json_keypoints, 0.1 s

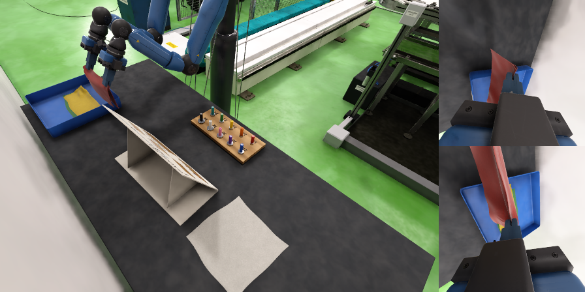R 609 -64 211, 56 5 -83, 83 8 56, 2. L 593 107 211, 56 6 -83, 83 8 56, 2. Base. Camera 750 1059 786, -42 -51 -75, -79 61 3
{"right": {"points": [542.4, -70.7, 310.2, 599.8, -65.1, 204.4, 618.3, -63.3, 216.9]}, "left": {"points": [526.4, 100.0, 310.5, 602.3, 107.7, 217.1, 583.8, 105.9, 204.7]}, "base": [0.0, 0.0, 0.000]}

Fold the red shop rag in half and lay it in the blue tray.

{"right": {"points": [561.6, -96.7, 307.9, 621.8, -90.4, 203.8, 638.1, -88.9, 215.2]}, "left": {"points": [545.9, 75.3, 308.4, 621.9, 82.6, 215.3, 605.5, 81.0, 203.9]}, "base": [0.0, -0.1, 0.000]}
